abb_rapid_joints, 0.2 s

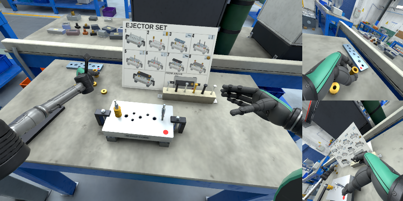R joints -30 16 52 135 100 -60 37, 355 -331 190, 43 88 -19, 88 -45 -13, 96, tips 15 -12 123, 21 106 124, 4 106 125, -13 107 122, -28 104 102. L joints 72 7 -76 35 -3 -33 152, 809 95 33, 70 -49 -51, -57 -82 0, 8, tips 15 -30 124, 16 -64 125, 7 -43 69, -10 -40 61, -21 -40 55. Torso joints 228. Base. Head -15 39. Camera 144 -22 478, 65 -20 -73, -26 -97 4
T_ROB_R: MoveAbsJ [-29.9,16.0,52.3,135.3,99.6,-59.6,36.8], vmax, fine, tool0;
T_ROB_R: g_MoveTo 96.0;
T_ROB_R: Set_thumb [14.9,-12.0,123.1];
T_ROB_R: Set_index [21.1,105.6,124.2];
T_ROB_R: Set_middle [3.9,106.3,125.3];
T_ROB_R: Set_ring [-12.6,106.7,121.6];
T_ROB_R: Set_little [-28.2,104.3,102.2];
T_ROB_L: MoveAbsJ [71.7,7.5,-76.0,35.2,-3.3,-33.2,151.8], vmax, fine, tool0;
T_ROB_L: g_MoveTo 8.4;
T_ROB_L: Set_thumb [15.0,-30.2,124.1];
T_ROB_L: Set_index [15.9,-63.7,125.2];
T_ROB_L: Set_middle [6.8,-43.4,68.7];
T_ROB_L: Set_ring [-9.9,-40.3,60.7];
T_ROB_L: Set_little [-20.9,-39.8,55.2];
Set_torso [228.3];
Set_base [0.0,0.0,0.0];
Set_head [-15.0,39.1];

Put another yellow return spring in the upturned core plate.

T_ROB_L: MoveAbsJ [71.7,8.5,-75.8,37.3,-2.7,-34.3,151.0], vmax, fine, tool0;
T_ROB_L: g_MoveTo 0.0;
T_ROB_L: Set_thumb [16.9,-47.1,118.7];
T_ROB_L: Set_index [18.2,-47.5,119.4];
T_ROB_L: Set_middle [6.8,-43.4,65.7];
T_ROB_L: Set_ring [-10.0,-40.3,58.5];
T_ROB_L: Set_little [-20.9,-39.9,53.2];
Set_head [-14.9,39.0];
